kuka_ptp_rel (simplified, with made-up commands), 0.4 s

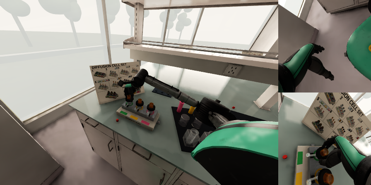R joints 57 55 -45 100 50 -74 36, 581 -279 965, 0 0 -100, 100 -3 0, 44, tips 14 17 124, 24 76 125, 6 75 125, -10 40 59, -21 40 53. L joints -25 9 0 60 3 0 -4, 131 312 419, -13 16 -98, -99 7 14, 96, tips 15 12 123, 21 -106 124, 4 -106 125, -13 -107 122, -28 -104 102. Torso joints 268. Base. Head -32 28. Camera 121 -49 1342, 70 -47 -54, -53 -85 5

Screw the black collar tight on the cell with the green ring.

R: PTP_REL {A1 5.75, A2 -14.02, A3 -4.60, A4 -7.63, A5 -19.64, A6 -29.36, A7 41.29}
R: GRIP(29.2)
R: SET_thumb({thumb_x 0.5, thumb_y -6.4, thumb_z 2.1})
R: SET_index({index_x -0.4, index_y 2.9, index_z 0.1})
R: SET_middle({middle_x -0.6, middle_y 3.0, middle_z 1.2})
R: SET_little({little_x -0.4, little_y 0.9, little_z -1.0})
L: PTP_REL {A1 -0.09, A2 -0.05, A3 0.07, A4 0.16, A5 -0.04, A6 -0.05, A7 -0.04}
